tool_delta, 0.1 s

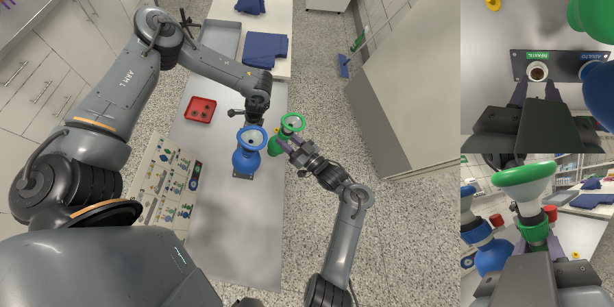R 199 544 293, -61 14 78, 79 0 61, 38. L 89 668 383, 0 100 0, -33 0 -95, 38. Base. Head 49 67. Camera 1507, 0 92 39, 100 0 0

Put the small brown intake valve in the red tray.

R500500500500500500462 L501500513 B500500500 E499500
